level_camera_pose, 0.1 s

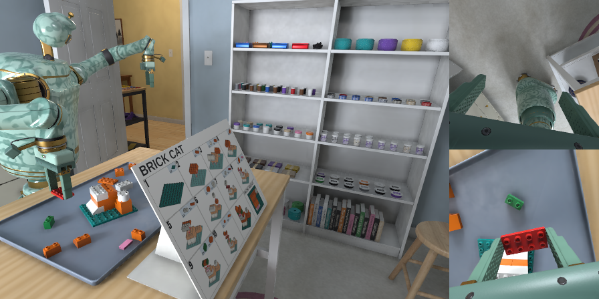R -443 373 676, -1 100 -1, -84 0 55, 63. L -416 187 1585, -1 100 0, 42 1 -91, 110. Base. Camera 462, 1 34 94, 100 -2 0
R389593419499600499416500555063 L396547646499600500542501409110 B500500500

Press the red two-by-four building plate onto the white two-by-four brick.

R401589425500600499426501567053
